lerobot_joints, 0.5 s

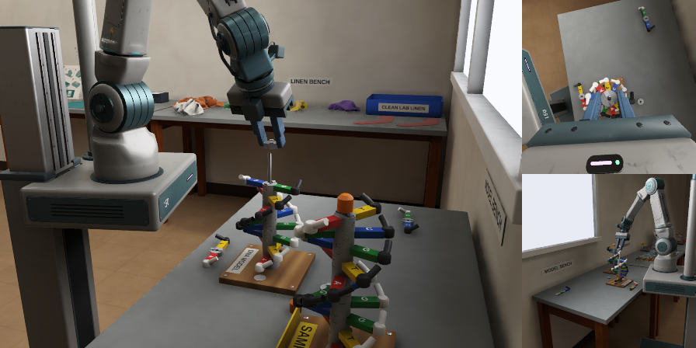R joints 21 9 -14 126 35 58 53, 406 -108 1063, 17 44 -88, 94 -35 1, 29. Torso joints 563. Base. Camera 489 -999 1253, -11 95 -28, 99 11 -1
{"j1.pos": 20.6, "j2.pos": 9.5, "j3.pos": -14.0, "j4.pos": 126.0, "j5.pos": 35.5, "j6.pos": 57.5, "j7.pos": 52.8, "grip.pos": 26, "t1.pos": 563.0, "forward.pos": 0.0, "left.pos": 0.0, "turn_left.pos": 0.0}

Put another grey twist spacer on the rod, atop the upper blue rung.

{"j1.pos": 21.1, "j2.pos": 9.7, "j3.pos": -14.3, "j4.pos": 126.2, "j5.pos": 35.3, "j6.pos": 57.6, "j7.pos": 52.0, "grip.pos": 0, "t1.pos": 563.0, "forward.pos": 0.0, "left.pos": 0.0, "turn_left.pos": 0.0}
